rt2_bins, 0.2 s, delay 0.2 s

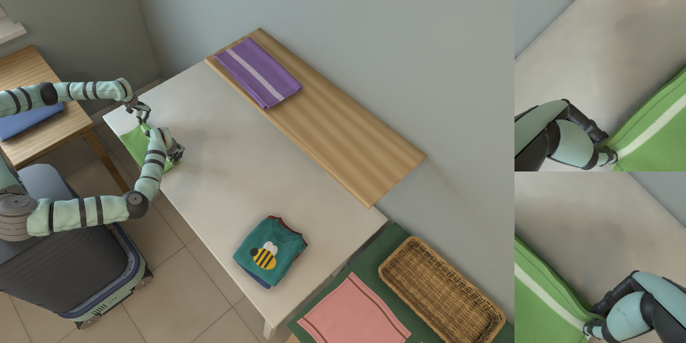R 572 -113 36, -38 9 -92, 93 0 -38, 0, tips 12 30 105, 17 40 105, 3 39 106. L 573 135 36, -37 -9 -93, -93 0 37, 0, tips 13 -30 106, 18 -41 105, 4 -40 105. Base. Camera 330 -950 1276, 33 40 -86, 77 -63 0

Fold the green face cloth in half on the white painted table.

0 129 128 125 128 135 128 255 128 128 128 128 128 128 128 128 128 130 128 125 128 135 128 255 128 128 128 128 128 128 128 128 128 128 128 128
